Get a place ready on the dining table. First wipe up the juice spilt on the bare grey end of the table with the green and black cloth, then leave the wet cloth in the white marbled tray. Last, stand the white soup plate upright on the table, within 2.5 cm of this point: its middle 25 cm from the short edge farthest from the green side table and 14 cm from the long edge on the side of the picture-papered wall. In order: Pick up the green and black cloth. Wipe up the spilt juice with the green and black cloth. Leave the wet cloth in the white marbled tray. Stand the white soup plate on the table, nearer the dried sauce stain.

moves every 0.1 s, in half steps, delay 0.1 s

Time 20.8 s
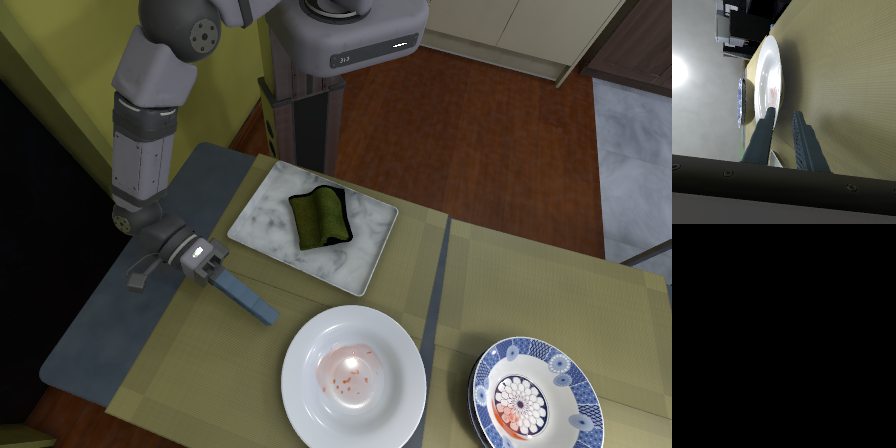C561 R485648288579534449472594519025e459562358

R512502491
R525504484
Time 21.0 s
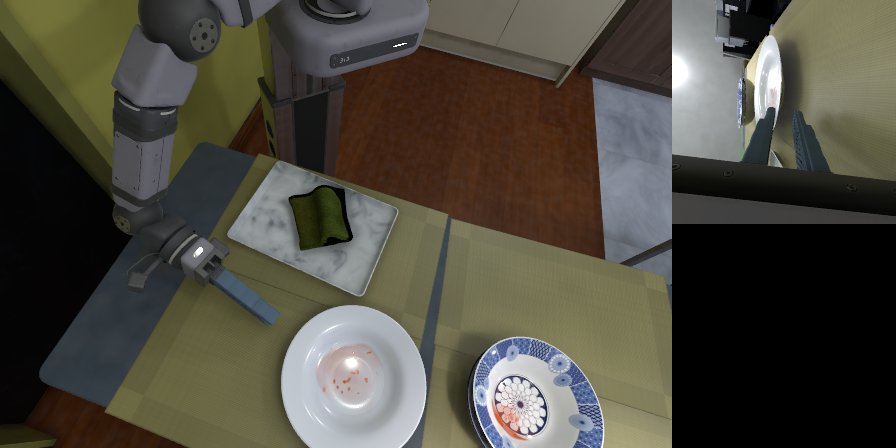C561 R486648288579534449472594519025e459562358

R536506477
R540506475499500502500
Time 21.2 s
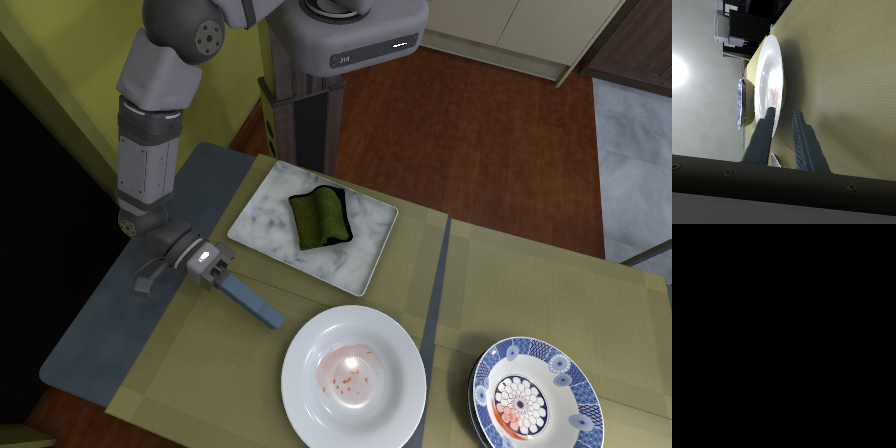C561 R489649286579534449472594519025e461562357

R537506476
R533506478
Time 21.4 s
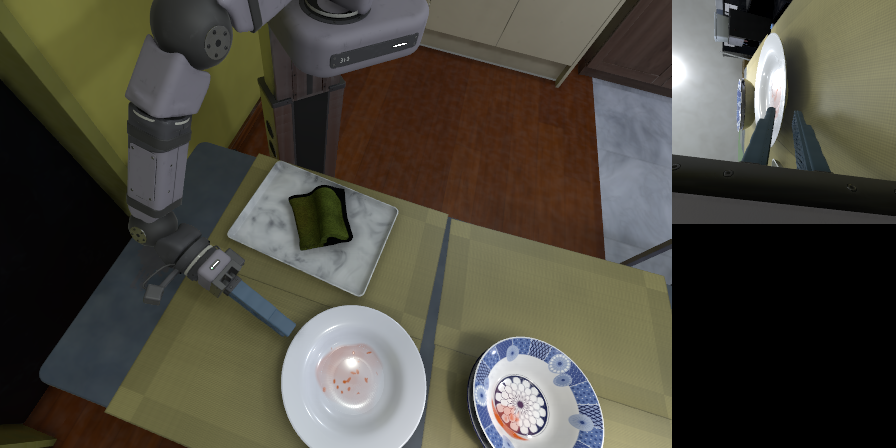C561 R493649283579535449471594519025e463562355

R530506481
R529506482
